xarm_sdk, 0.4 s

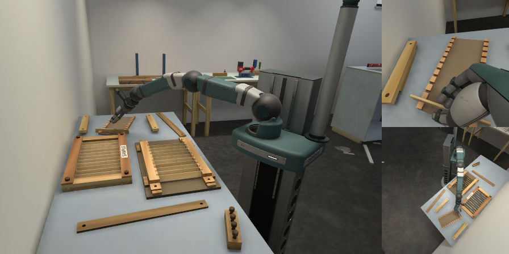R 303 -796 92, 68 -26 -69, -63 -69 -36, 13, tips 15 33 124, 21 61 125, 4 61 125. Base. Camera 965 462 617, -67 -64 -37, -71 71 5
arm.set_servo_cartesian([302.6, -796.1, 91.6, -152.6, -39.3, -60.7])
arm.set_gripper_position(117)
arm.move_thumb(14.9, 32.6, 124.1)
arm.move_index(20.8, 61.0, 125.4)
arm.move_middle(3.9, 60.8, 125.1)
base.move(0.0, 0.0, 0.0)

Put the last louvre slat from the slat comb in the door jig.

arm.set_servo_cartesian([303.7, -795.8, 91.5, -152.5, -39.3, -60.7])
arm.move_thumb(15.3, 32.8, 124.1)
arm.move_index(20.7, 61.1, 125.4)
arm.move_middle(3.9, 60.2, 125.1)
base.move(34.3, -0.9, -3.0)
